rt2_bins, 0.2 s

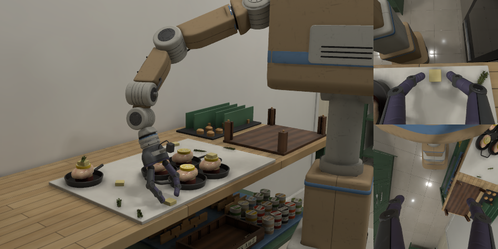R 281 29 536, 0 0 -100, 0 100 0, 126, tips 0 -74 146, 0 74 147. L -296 435 40, -11 -44 -89, -97 25 0, 44, tips 0 30 146, 0 -30 147. Base. Camera -1359 -126 544, 88 42 -24, 43 -90 0

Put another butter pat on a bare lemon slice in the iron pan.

0 128 128 128 128 128 128 0 128 128 128 128 128 128 128 128 123 128 128 128 210 128 119 128 128 138 128 128 128 128
